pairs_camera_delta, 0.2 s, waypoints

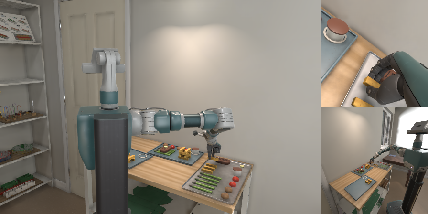R 323 321 1534, -5 97 24, 51 -18 84, 12, tips 15 34 124, 24 61 125, 7 61 125, -10 42 58, -22 41 52. Base. Camera 691, 3 -98 -22

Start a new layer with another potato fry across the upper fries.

position x=-99 y=-52 z=-13 rotation rx=-0.1 ry=-0.1 rz=+0.0 grip=-12 thumb thumb_x=+0 thumb_y=+6 thumb_z=-2 index index_x=+0 index_y=-3 index_z=-1 middle middle_x=+0 middle_y=-3 middle_z=-1 ring ring_x=+0 ring_y=-1 ring_z=+1 little little_x=+1 little_y=-1 little_z=+0 | base forward=+0 left=+0 turn_left=+0.0
